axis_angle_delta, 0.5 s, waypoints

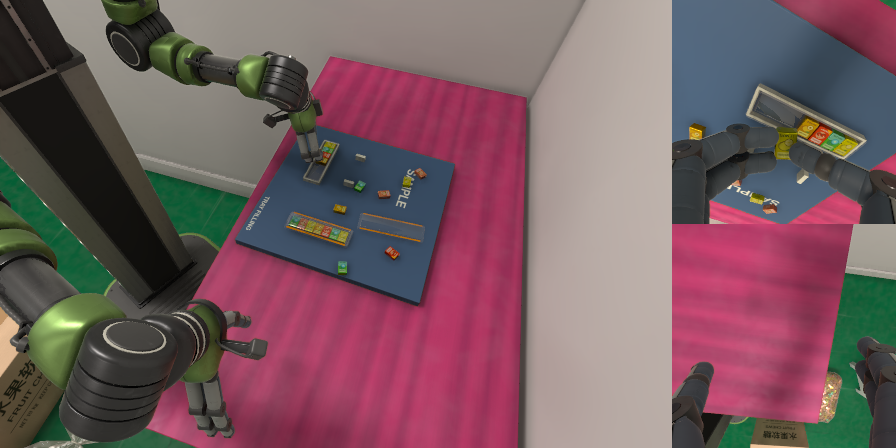R 646 -96 149, 15 7 -99, 58 -81 3, 126, tips 0 -75 146, 12 74 147, -12 74 147. L 393 360 74, 25 10 -96, -66 75 -9, 9, tips 0 13 128, 12 -13 130, -12 -13 130. Base. Camera 833 -123 716, -35 46 -82, 76 65 4

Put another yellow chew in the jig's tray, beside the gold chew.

right position: 0.1 0.0 0.0; rotation: -0.35 0.94 0.04 0.1
left position: 0.4 0.7 -2.4; rotation: -0.10 0.57 -0.81 26.9; gripper: 0.0; thumb: 0.0 -0.4 -0.2; index: 0.0 0.4 -0.2; middle: 0.0 0.4 -0.2
base: 0.0 0.0 0.0
